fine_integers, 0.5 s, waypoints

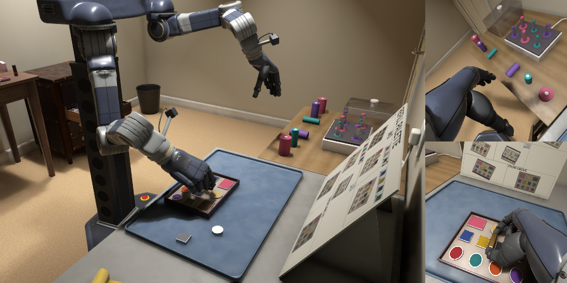R 509 -387 38, 9 45 -89, 99 -16 2, 18, tips 17 24 124, 16 70 125, 7 45 63, -10 42 56, -22 42 51. L 584 5 181, 7 -22 -97, -47 -87 16, 96, tips 15 12 123, 21 -106 124, 4 -106 125, -13 -107 122, -28 -104 102. Base. Camera 794 -1065 529, -32 84 -44, 93 36 1
50876,-38684,3765,-21239,-18178,-5422,1840,1706,2386,12379,1574,6954,12542,676,4499,6263,-1046,4211,5605,-2195,4199,5112,58446,491,18143,28553,-7031,1742,9600,1502,1198,12309,2112,-10568,12423,399,-10622,12529,-1256,-10687,12155,-2815,-10439,10221,0,0,0

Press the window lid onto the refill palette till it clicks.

50785,-38651,4491,-21288,-18162,-5483,329,1717,3857,12050,1721,5476,12171,678,4501,6255,-1067,4236,5577,-2156,4196,5108,58362,477,18243,28548,-7028,1776,9600,1502,1198,12309,2112,-10568,12423,399,-10622,12529,-1256,-10687,12156,-2815,-10439,10221,7,-1,-1
